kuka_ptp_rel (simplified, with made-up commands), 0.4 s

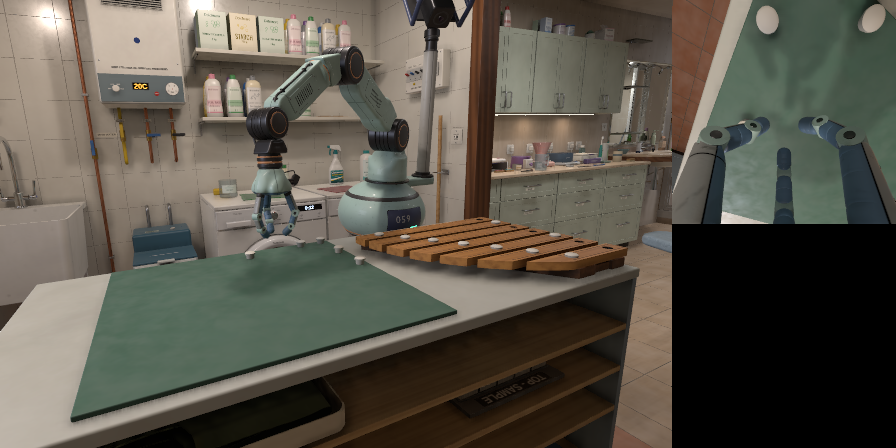R joints 61 51 71 6 55 -64, 306 -550 84, 2 -1 -100, 100 0 2, 39, tips 0 -27 147, 24 14 147, -24 14 147. Torso joints 317. Base. Camera 1191 -820 294, -88 43 -21, 45 89 -3

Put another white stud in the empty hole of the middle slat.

PTP_REL {A1 4.65, A2 6.07, A3 -8.54, A4 -0.83, A5 3.11, A6 -4.03}
GRIP(39.3)
